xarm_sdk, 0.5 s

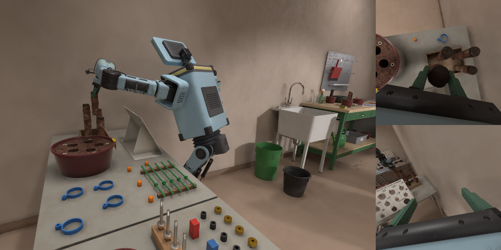R 293 -448 1214, 77 54 -35, 58 -82 0, 110. L 558 404 1114, 30 23 -93, 61 -79 0, 45. Base. Camera -694 1283 1301, 49 -84 -25, -86 -51 4
right.set_servo_cartesian([293.0, -448.2, 1213.7, 179.8, -69.8, 35.3])
right.set_gripper_position(850)
left.set_servo_cartesian([558.4, 403.9, 1113.7, 179.8, -22.2, 37.5])
left.set_gripper_position(348)
base.move(0.0, 0.0, 0.0)

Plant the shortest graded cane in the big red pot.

right.set_servo_cartesian([293.0, -448.5, 1213.5, 180.0, -69.7, 35.2])
left.set_servo_cartesian([469.2, 496.4, 1108.8, 179.8, -21.8, 46.1])
left.set_gripper_position(272)
base.move(0.1, 0.0, 0.0)
